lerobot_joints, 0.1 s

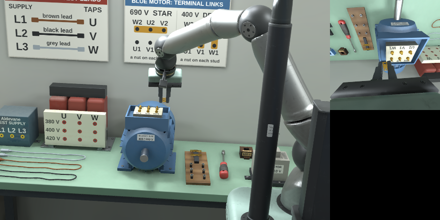R joints -79 24 -30 95 -9 48 54, 418 434 272, 42 3 -91, -8 100 -1, 13. Torso joints 513. Camera -1182 352 800, 94 5 -34, 6 -100 4
{"j1.pos": -79.3, "j2.pos": 24.1, "j3.pos": -30.2, "j4.pos": 95.0, "j5.pos": -9.1, "j6.pos": 47.8, "j7.pos": 53.9, "grip.pos": 12, "t1.pos": 513.4}

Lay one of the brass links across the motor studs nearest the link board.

{"j1.pos": -80.7, "j2.pos": 26.9, "j3.pos": -30.4, "j4.pos": 91.5, "j5.pos": -8.4, "j6.pos": 50.4, "j7.pos": 59.1, "grip.pos": 0, "t1.pos": 513.4}
